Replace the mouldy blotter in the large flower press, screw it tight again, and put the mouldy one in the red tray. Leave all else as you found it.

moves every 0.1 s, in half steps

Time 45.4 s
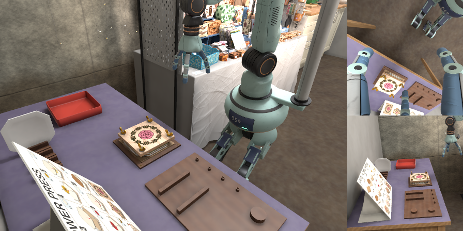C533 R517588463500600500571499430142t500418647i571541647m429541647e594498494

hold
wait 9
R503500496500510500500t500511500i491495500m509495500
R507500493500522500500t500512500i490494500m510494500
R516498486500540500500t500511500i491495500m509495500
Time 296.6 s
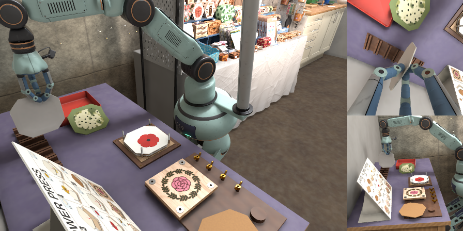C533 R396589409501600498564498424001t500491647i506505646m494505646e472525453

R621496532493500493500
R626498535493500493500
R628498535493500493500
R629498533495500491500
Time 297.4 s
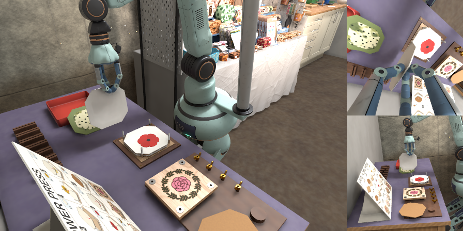C533 R449587423510599487564484425001t500491647i506505646m494505646e514499476

R616506524486500484500
R594520509473498474500
R566530491462498465500t499511494i491492493
R535526482466500469500
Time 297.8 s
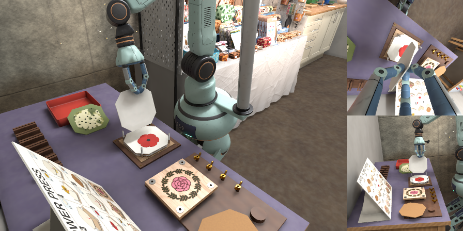C533 R471591425525592470559461430001t500491647i506505646m494505646e525497482

R514518486477500479500
R505510493487500488500
hold
Rt499511495m508493495
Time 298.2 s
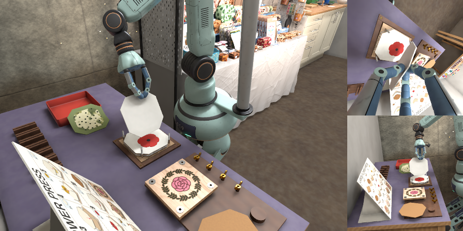C533 R473593423534585459555447435001t500491647i506505646m494505646e521497480

hold
hold
R502510498496500497500
R507522495493500495500
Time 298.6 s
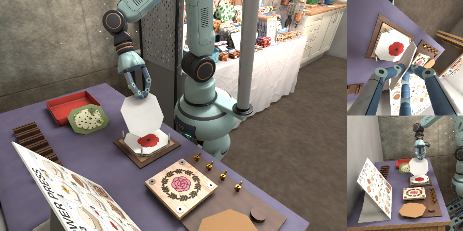C533 R473594422535584458554446436001t500491647i506505646m494505647e521497479

R510540489487500490500
R512554487482500485500t499511494i491492494m509492494
R507556491482500487500
R503548496485500490500
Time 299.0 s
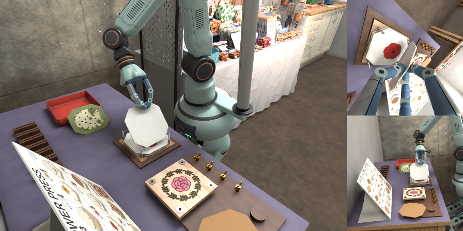C533 R475604420541576449549434443001t500491647i506505646m494505647e511499475

R497538504483500488500
R493534509480500483500t499511494m508493494
R488536515478500481500
R486538516478500481500
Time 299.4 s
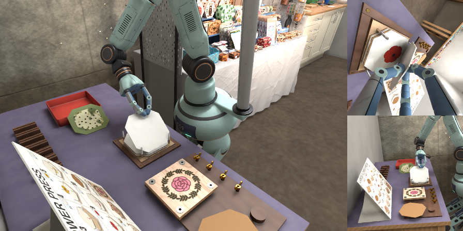C533 R474612422550562440541422453001t500491647i506505646m494505646e497504471

R488536515484500486500
R490536511491500491500t500510495i490492493m510493493
R493534509
R495532507
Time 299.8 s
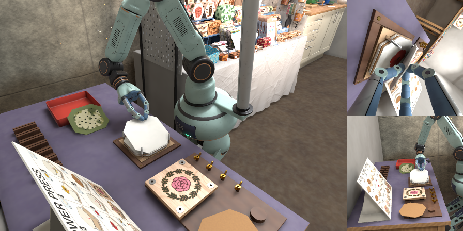C533 R472618424554553435534415459001t500491647i506505646m494505646e483511470

R495528505500500500500
R497524506
R497520504
R498514502i490492494
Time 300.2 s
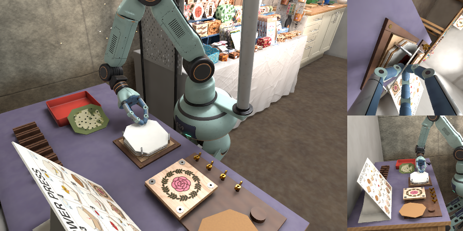C533 R471624425554553435534415460001t500490647i506505646m494505646e478514469

Rt500507496i495495496m505495496
R500500498t500499498i503499499m498500499
R503496496t500494499i508503501m492503501
R502496498t500494499i509503501m492503501
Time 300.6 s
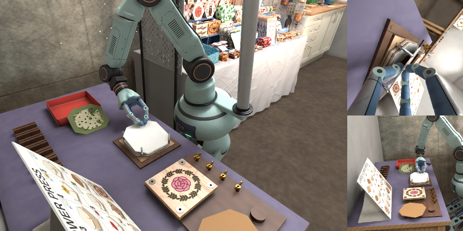C533 R471625425554553435534415460005t500487647i508506645m492506645e478514469

R497496504t500494499
R493498509t500498500
R490500511
R488502513
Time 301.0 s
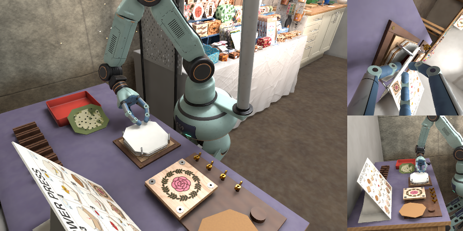C533 R470624427554553435534415459018t500482646i515508647m486508647e478514470

R488504513
R488506513502500502500
R488502515507500507500
R488494517513500512500
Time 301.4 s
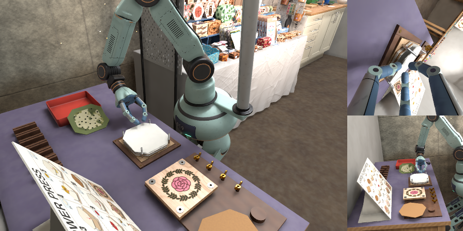C533 R467625430553556436536417458018t500483647i515508647m486508647e477514471

R490476513522500519500
R495456505529502524500
R504438497538510529500
R514434486544520532500
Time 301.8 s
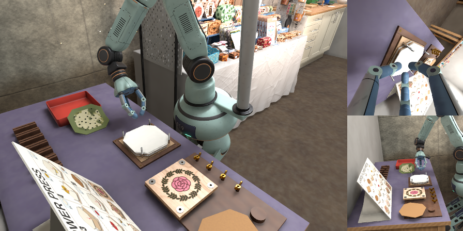C533 R465617431540576448547435440018t500483647i515508647m486508647e498503472

R526450473541538526500
R535468462536556519500
R538480461533562512500
R534482460529558508500
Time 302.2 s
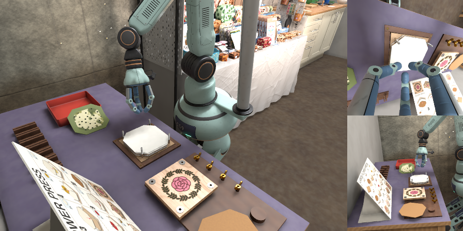C533 R472609425511593465529463412018t500483647i515508647m486508647e524497482

R529484462528556504500
R529486462528556502500
R532484458530560500500
R532484456531562496500
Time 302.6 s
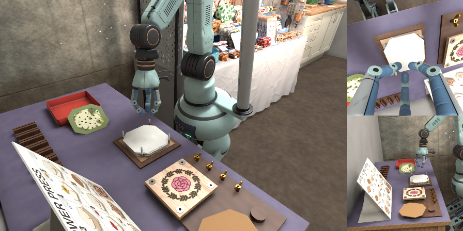C533 R478606416498599484490484402018t500483647i515508647m486508647e522497486

R527488461527556494500
R520492472519542494500
R512496487511524495500
R504498497
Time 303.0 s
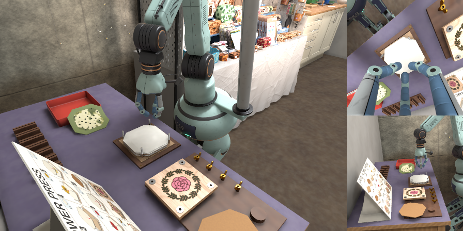C533 R483604411499600499461499408018t500483647i515508647m486508647e516498480

hold
hold
hold
Rt500495502i504503502m496503502
Rt500472506i524514506m475514506
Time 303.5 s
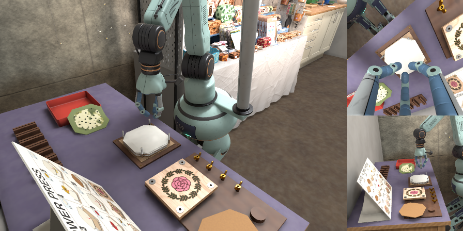C533 R483604411500600500459500409019t500482647i515509647m485509647e516498479

Rt500441501i554531500m446532500
Rt500425486i567539486m433539486
Rt500440479i560534476m440534476
Rt500462478i536521478
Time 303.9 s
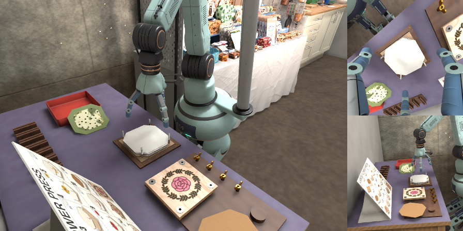C533 R483604411500600500459500409142t500408640i579545642m421546642e516498479

hold
Rt500493494
Rt500496495
Rt500498497
